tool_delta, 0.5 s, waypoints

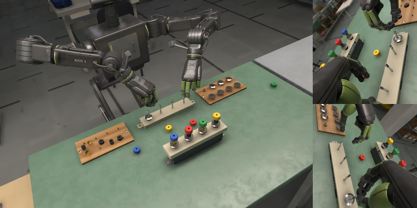R -99 628 708, -1 100 1, 97 1 -25, 14, tips 15 32 124, 24 60 125, 5 60 125, -10 43 56, -22 42 51. L 73 640 779, -1 100 -2, 30 2 95, 40, tips 15 -19 124, 24 -75 125, 6 -74 125, -10 -40 66, -21 -39 60. Base. Camera 743, -7 67 74, 100 10 0

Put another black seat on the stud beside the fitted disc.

R535540499499500506487t502515495i498492497m500492497r500500500l501499500 L416572519500500500499t500500500i500499500m500500500r500500500l500500500 B500500500
